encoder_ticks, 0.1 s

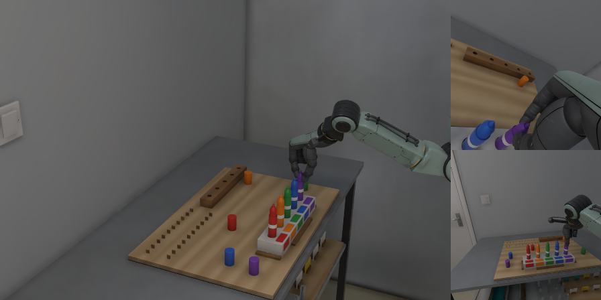R joints -35 -6 124 -32 -91 44, 475 150 135, 6 -4 -100, 95 -32 7, 4, tips 21 39 148, 21 71 150, 8 54 75, -14 51 68. Torso joints 701. Base. Camera -293 1582 899, 54 -74 -39, -81 -59 0
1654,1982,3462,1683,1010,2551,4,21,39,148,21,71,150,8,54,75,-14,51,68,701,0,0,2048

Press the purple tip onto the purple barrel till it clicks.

1654,1983,3460,1683,1008,2550,0,23,53,144,24,57,145,8,54,76,-14,51,68,700,0,0,2048
